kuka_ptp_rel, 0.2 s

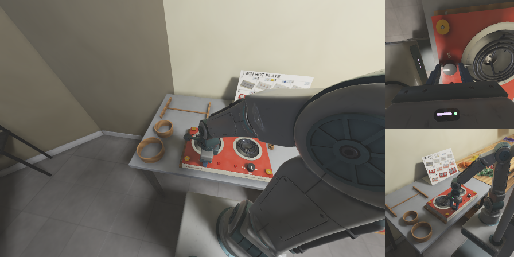R joints 27 0 59 141 1 38 -58, 302 154 80, 0 1 -100, 100 0 0, 44. Torso joints 424. Base. Camera 1 163 633, 65 11 -75, 17 -99 0

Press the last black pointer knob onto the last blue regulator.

PTP_REL {A1 0.03, A2 -6.75, A3 -3.44, A4 -2.49, A5 7.45, A6 6.84, A7 -8.70}
